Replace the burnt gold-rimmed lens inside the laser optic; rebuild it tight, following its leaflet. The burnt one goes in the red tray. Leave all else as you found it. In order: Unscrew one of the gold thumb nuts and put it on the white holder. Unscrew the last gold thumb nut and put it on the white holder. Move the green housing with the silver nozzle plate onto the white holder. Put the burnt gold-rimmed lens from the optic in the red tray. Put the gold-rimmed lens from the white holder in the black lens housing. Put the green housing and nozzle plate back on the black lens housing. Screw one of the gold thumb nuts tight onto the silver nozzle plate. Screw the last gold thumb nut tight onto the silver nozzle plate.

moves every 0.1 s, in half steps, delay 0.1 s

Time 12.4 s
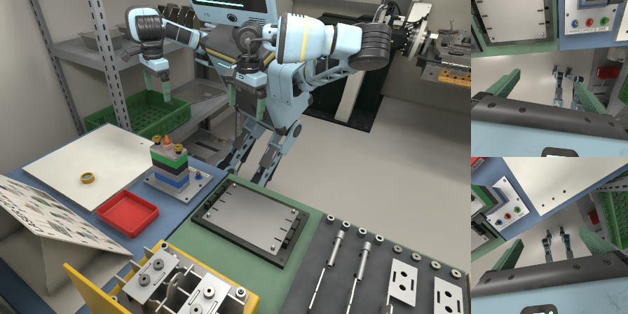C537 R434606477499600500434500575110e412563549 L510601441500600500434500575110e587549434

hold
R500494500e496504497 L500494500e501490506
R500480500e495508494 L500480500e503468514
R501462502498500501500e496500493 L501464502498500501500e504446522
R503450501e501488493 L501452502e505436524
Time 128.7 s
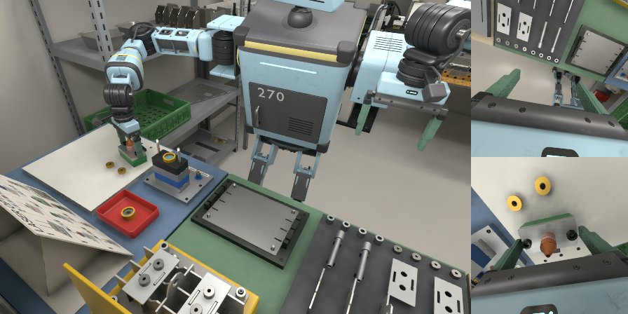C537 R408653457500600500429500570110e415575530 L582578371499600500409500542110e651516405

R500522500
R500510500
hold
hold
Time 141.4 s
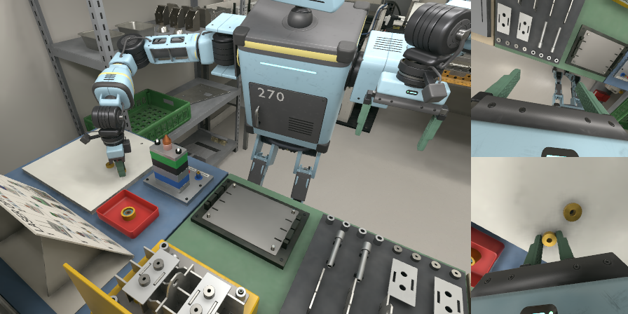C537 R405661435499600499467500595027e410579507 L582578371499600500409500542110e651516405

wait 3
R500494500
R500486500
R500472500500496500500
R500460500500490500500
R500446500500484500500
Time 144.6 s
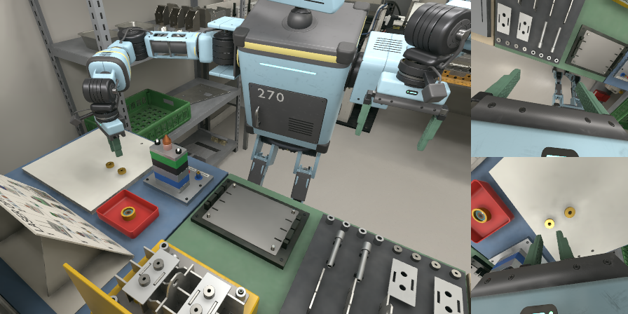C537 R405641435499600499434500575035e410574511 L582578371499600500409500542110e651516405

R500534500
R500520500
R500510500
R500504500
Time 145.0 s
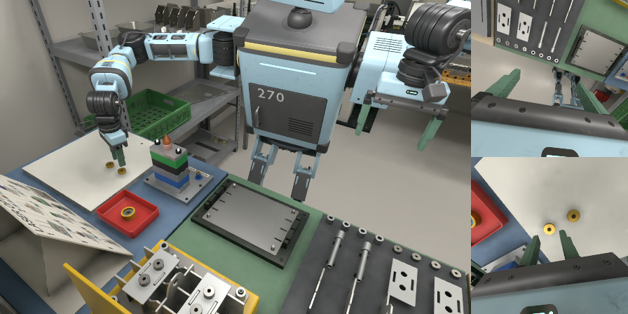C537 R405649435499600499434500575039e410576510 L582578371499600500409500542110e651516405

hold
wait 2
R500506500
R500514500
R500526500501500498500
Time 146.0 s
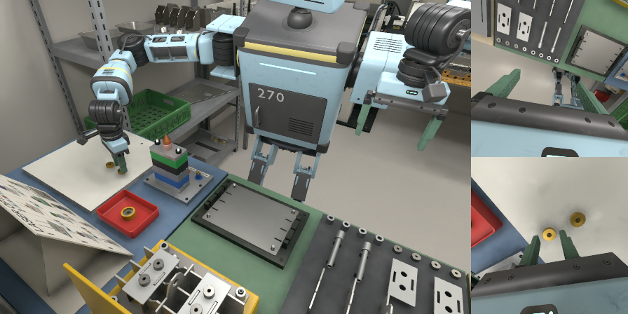C537 R405657435500600500434500575039e410578508 L582578371499600500409500542110e651516405

R500516500
R500508500
hold
hold
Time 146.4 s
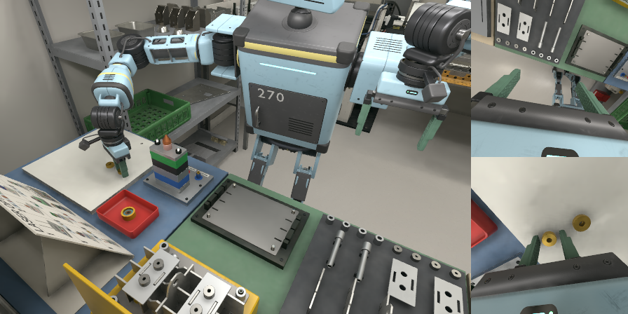C537 R405661435500600500434500575039e410579507 L582578371499600500409500542110e651516405

R500500500500500500497
hold
R500500500500500500497
hold
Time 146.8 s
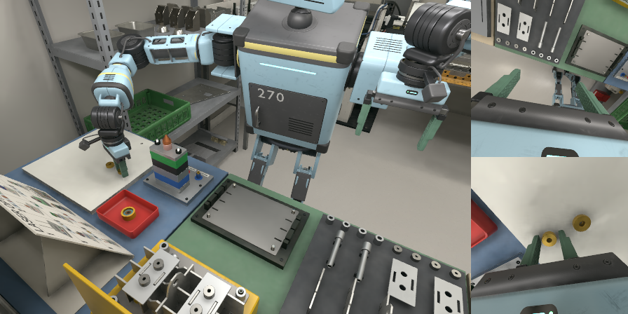C537 R405661435500600500434500575033e410579507 L582578371499600500409500542110e651516405

R500500500500500500497
hold
R500500500500500500497
hold
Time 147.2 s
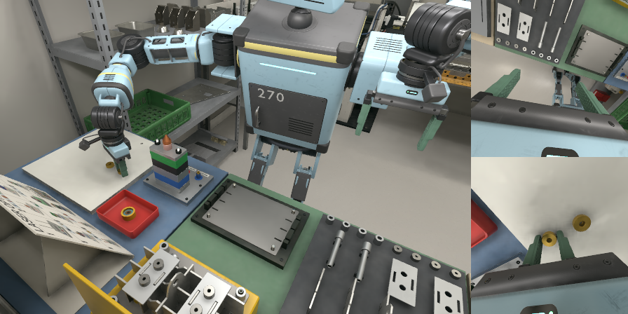C537 R405661435500600500434500575028e410579507 L582578371499600500409500542110e651516405

R500500500500500500497
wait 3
R500494500
R500486500
R498472499500498500500
R500460500500494500500
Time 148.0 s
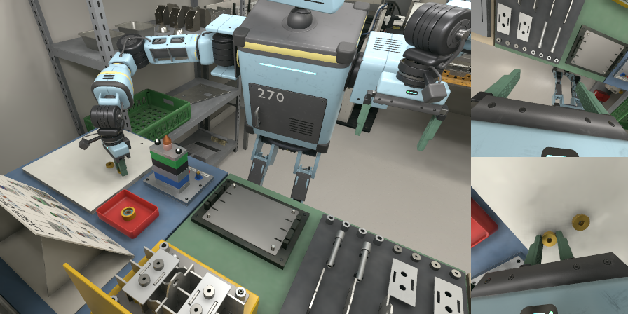C537 R405660435500600500434500575027e410579507 L582578371499600500409500542110e651516405

R500446500500488500500e500480510
R500434500500480500500e500478510
R500420500500476500500e500478513
R500412500500472500500
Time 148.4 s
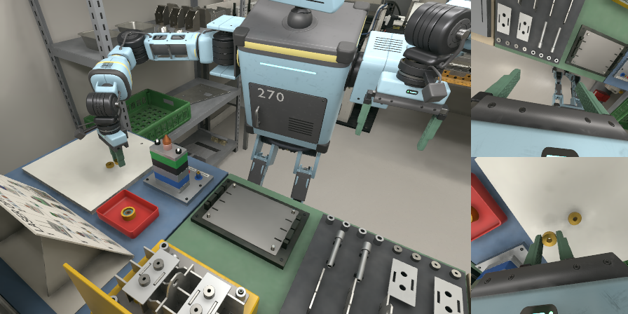C537 R405648435499600499427500568027e410575510 L582578371499600500409500542110e651516405

R498400499500470500500
R503396500500468500500
R511400496502466501500
R522406492502464501500
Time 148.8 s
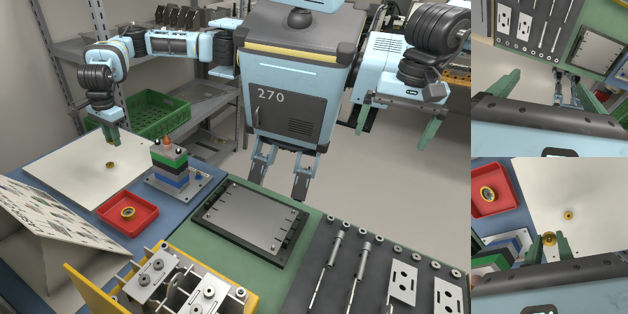C537 R405627435499600499413500550027e410571512 L582578371499600500409500542110e651516405

R541424486500464500500
R560444481500464500500
R580466476503464500500e499478466
R592480470503466500500
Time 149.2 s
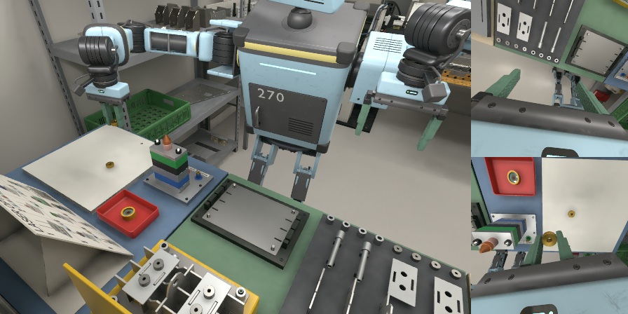C537 R414610432499600499403499525027e410567508 L582578371499600500409500542110e651516405

R599492468500466500500
R602500470500468500500
R599500471501468498500
R595500470501470498500
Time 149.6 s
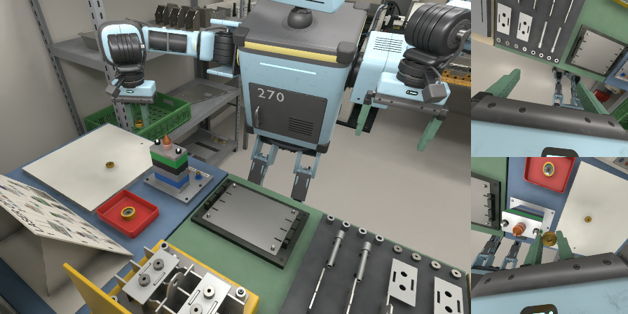C537 R435607425499600500400499499027e410564497 L582579371500600500409500542110e651516405

R584500474498474499500e511486440
R573500478498478499500e511486450
R558502484500480500500e510490457
R544508486501484498500
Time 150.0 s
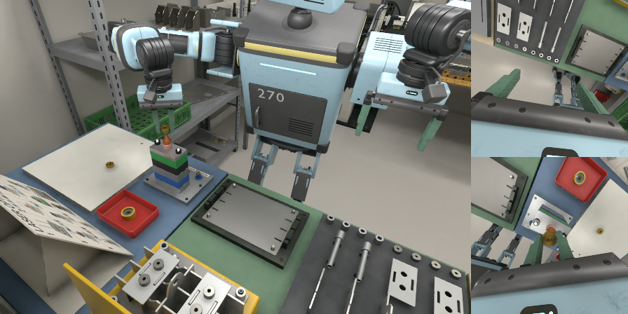C537 R453607419499600499402499478027e413562484 L582578371500600500409500542110e651516405

R525518491501488498500
R511524496500490500500
R503524500
R500522500498498499500
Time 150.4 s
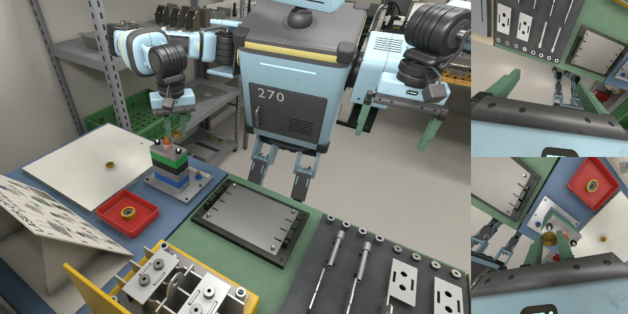C537 R460611417499600500405499468027e414562478 L582579371499600500409500542110e651516405

R499516502
R499512502
R500508500
hold
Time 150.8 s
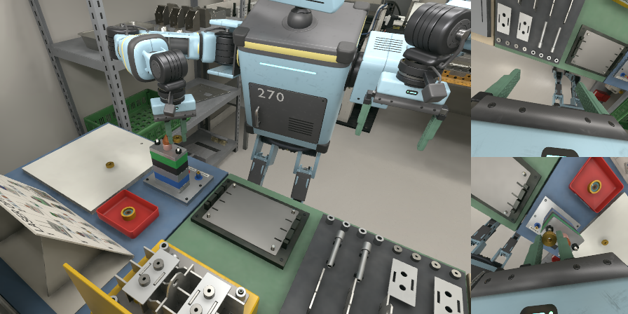C537 R460614417499600499406499467027e414564479 L582578371499600500409500542110e651516405

hold
hold
R500506500500500500490
R500512500500500500490
R500518500502500501490
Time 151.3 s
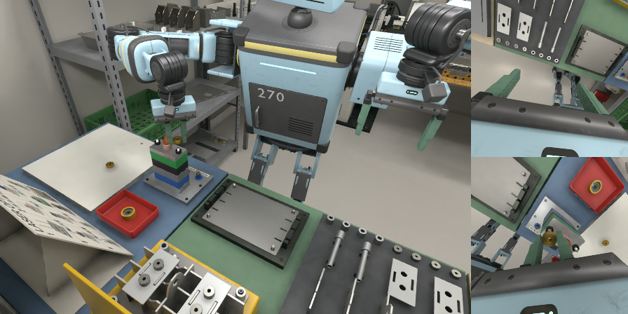C537 R460615417500600499406499467027e414565479 L582578371499600500409500542110e651516405

R500518500
R500516500
R500514500
R500512500
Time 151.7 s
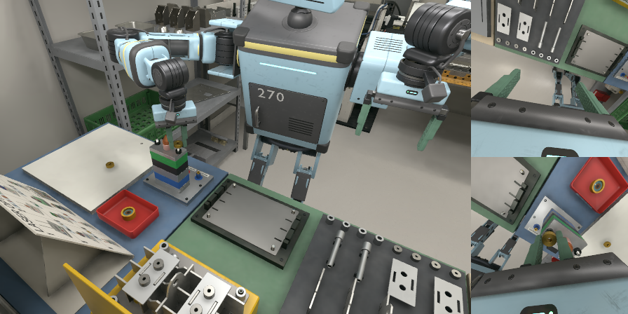C537 R460619417499600500406499467027e414566478 L582578371499600500409500542110e651516405

R500508500
R500506500
hold
hold
R500506500500544500500
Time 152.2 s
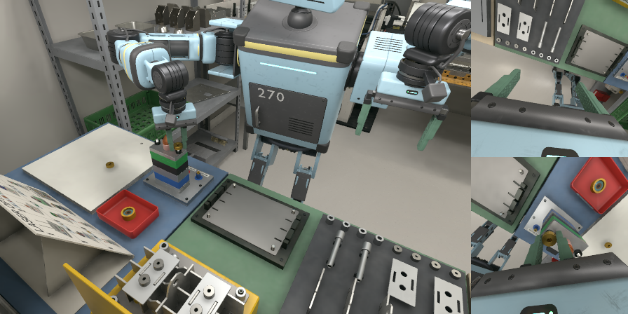C537 R460621417499600500405499467027e414567478 L582578371499600500409500542110e651516405

R500506500500588500500e500496500
R500506500500604500500
R500506500500606500500
R500506500500606500500
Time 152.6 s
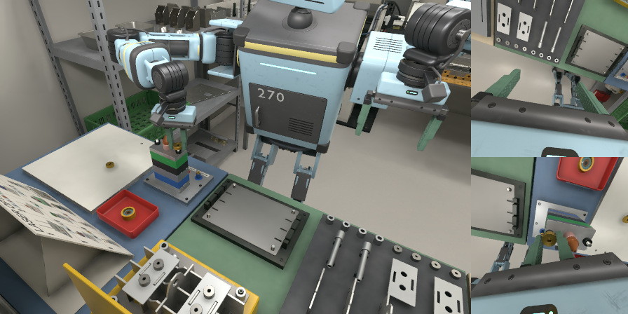C537 R460621417499600500402499519027e414566478 L582579371499600500409500542110e651516405

R500506500500604500500e501496498
R500506500500604500500
R499506502500606500500
R499506502500606500500e502494501
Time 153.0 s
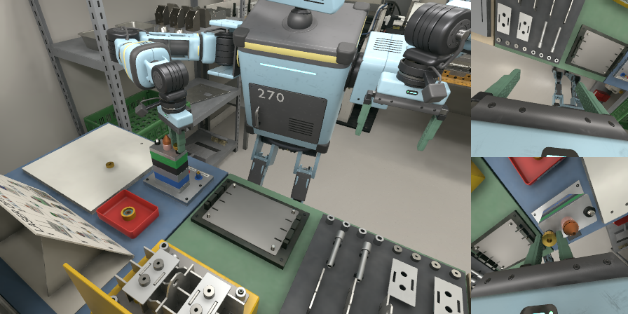C537 R460621417499600500436500577027e414566478 L582578371499600500409500542110e651516405

R499506502500606500500
R499506502500606500500
R499506502502606501500
R499506502502606501500
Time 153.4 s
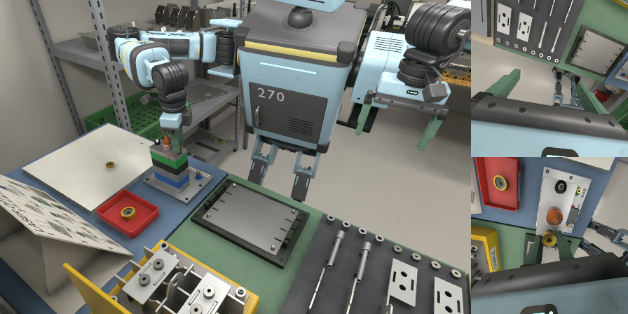C537 R460621417499600500520501598027e414565478 L582579371499600500409500542110e651516405

R499506502500606500500e500498500
R498506503500606500500
R498506503500606500500e502492501
R499506504502606501500
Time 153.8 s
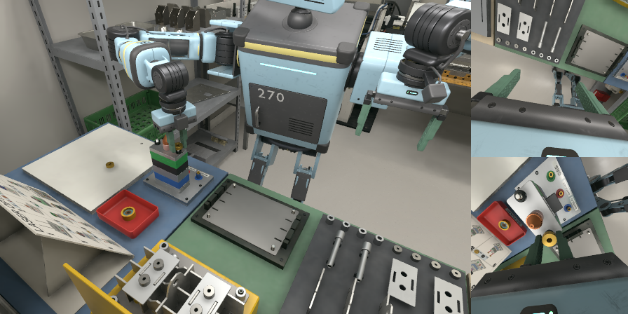C537 R460621417499600499584501554027e414565478 L582579371499600500409500542110e651516405

R500506503502604501500
R500504503500604500500
R500504503500606500500
R500502503503606500500e500494500
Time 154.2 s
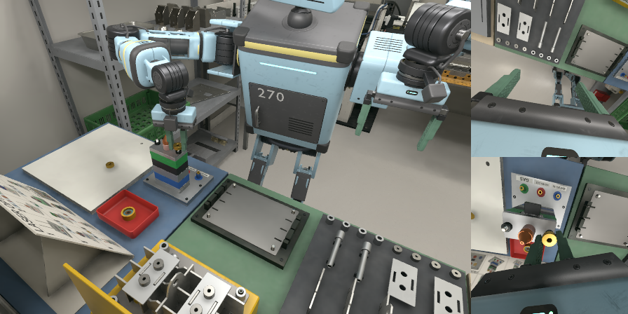C537 R460621417499600499598501479027e414564478 L582579371499600500409500542110e651516405

R500500503501606498500
R500500503500606500500
R500498503500604500500e501496498
R500496503500604500500
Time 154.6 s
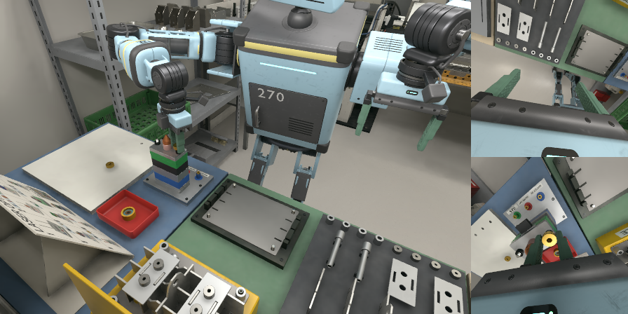C537 R460621417499600500553500415027e414563478 L582578371499600500409500542110e651516405

R502496501500604500500e501494498
R502494501500604500500
R502494501500596500500
R502494501500562500500e502488501
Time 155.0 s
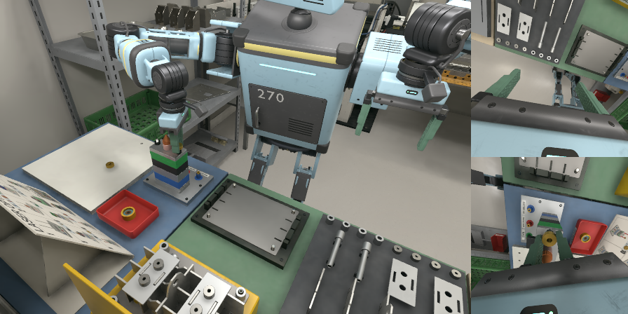C537 R460621417499600500477499403027e414563478 L582578371499600500409500542110e651516405

hold
hold
hold
R502494501500454500510
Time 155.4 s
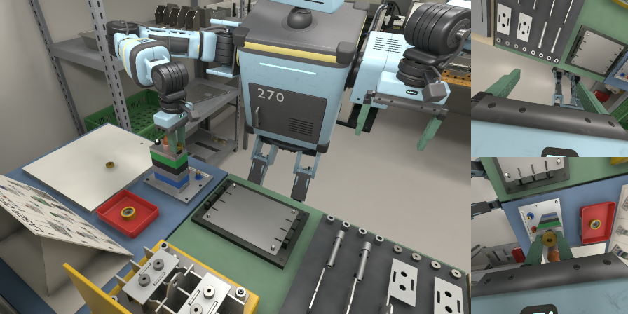C537 R460621417499600500451499413027e414561478 L582578371499600500409500542110e651516405

R502494501500410500506
R500498503501396498500
R500502500501394498500
R498502499500394500500e500498500
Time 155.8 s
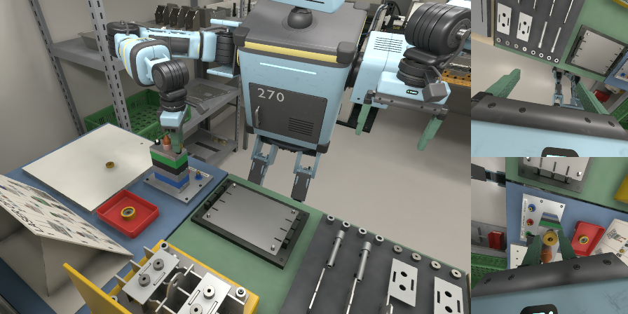C537 R460620418499600500502500400033e414562479 L582578371499600500409500542110e651516405

R498502499500394500500
R500500500500394500500
R500500500500394500500
R500502500500394500500e499500502
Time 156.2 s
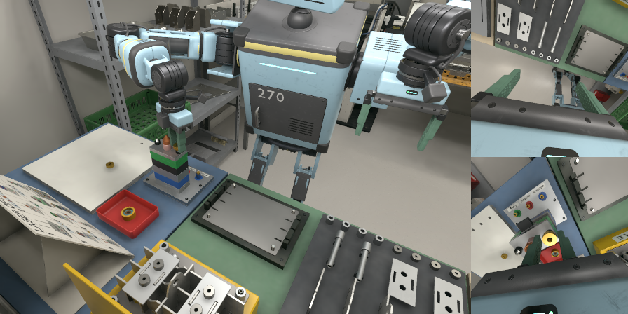C537 R460620417499600500574500432033e414563478 L582578371499600500409500542110e651516405

R500502500500394500500
R500500500500394500500
R500500500500394500500
R500500500498394499500e500504500
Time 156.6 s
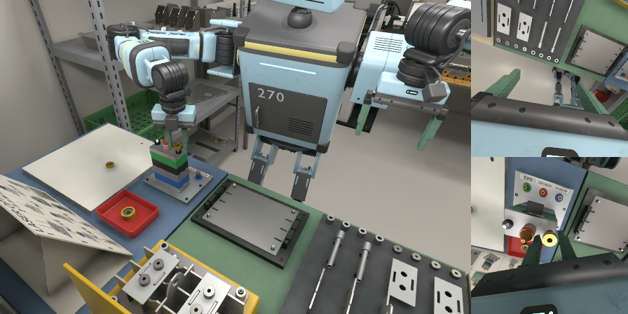C537 R460620417499600500600501507033e414564478 L582578371499600500409500542110e651516405

R502502501500394500500
R500500500500394500500
R500498500501392498500e501500498
R500502500501394498500
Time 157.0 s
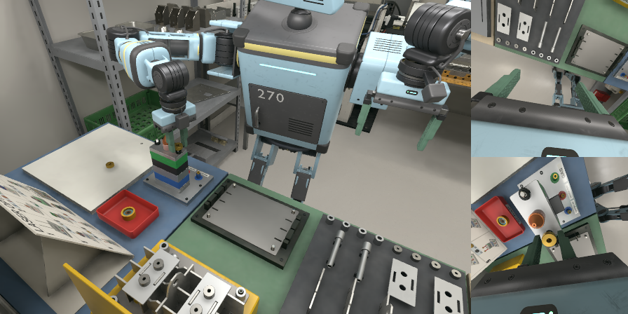C537 R460620417499600500564501577033e414565478 L582578371499600500409500542110e651516405

R500502500500394500500
R500502500500394500500e500500500
R500500500500394500500
R500498500500394500500
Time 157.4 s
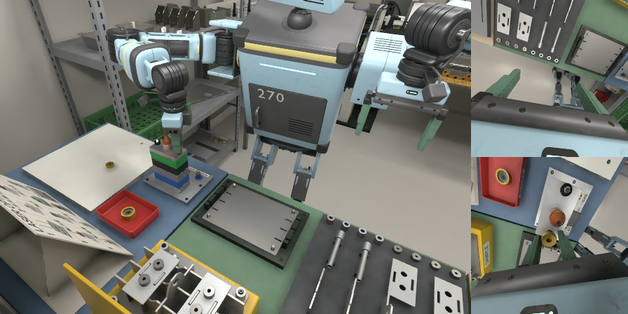C537 R460621417499600500488500599033e414566478 L582578371499600500409500542110e651516405

R500500500500394500500
R500500500500394500500e499500502
R500502500500394500500
R500500500500394500500
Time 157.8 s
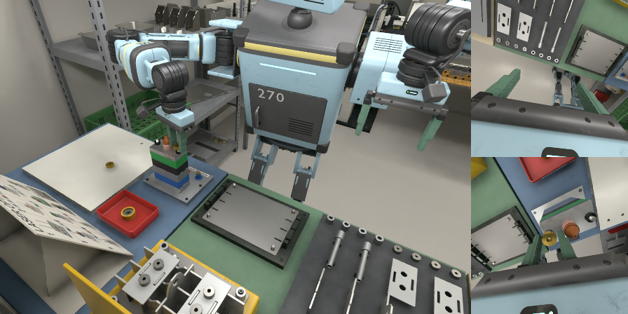C537 R460620417499600500420499560033e414566478 L582578371499600500409500542110e651516405

R500500500501394498500e500500500
R500500500500394500500
R500500500500402500500
R500502500500440500500
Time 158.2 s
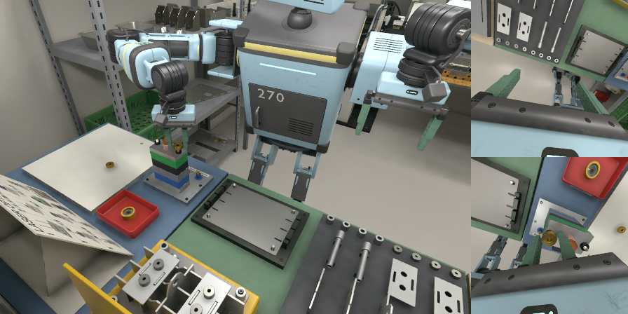C537 R460620417499600500401499484033e413567478 L582578371499600500409500542110e651516405

R500500497500486500467
R500500497500542500500
R501500498500586500500e501492498
R500500500500604500500
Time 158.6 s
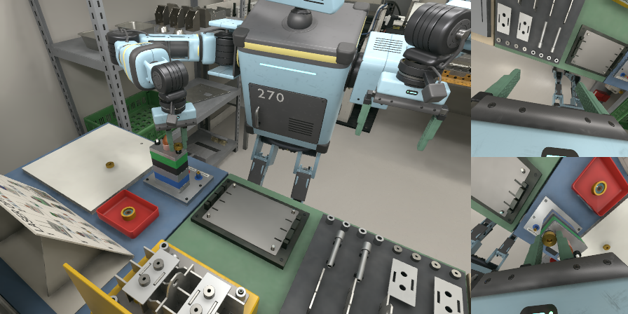C537 R460621417499600500404499471027e414568478 L582578371499600500409500542110e651516405

R500500500500606500500
R500500500500606500500
R500500500500606500500e502496497
R500500500500606500500
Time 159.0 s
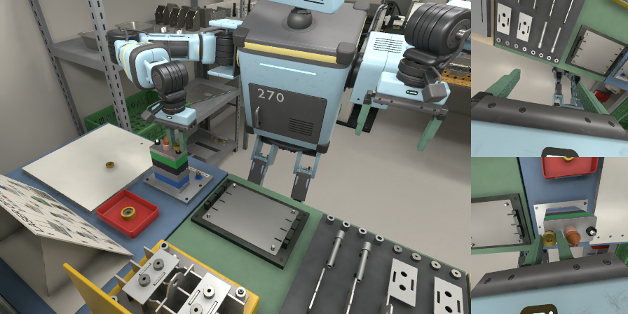C537 R460621417499600500412500548026e413567478 L582578371499600500409500542110e651516405

R500500500500606500500
R500500500502606501500e501492498
R500500500502606501500
R500500500500606500500
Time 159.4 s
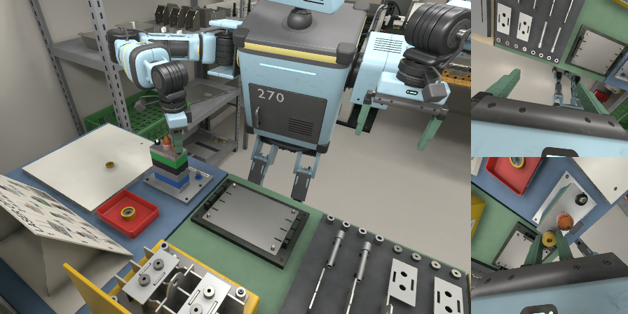C537 R460621417499600500474500597026e414566478 L582578371499600500409500542110e651516405

R500500500500606500500
R500500500502606501500e500490500
R501500498500606500500
R501500498500606500500
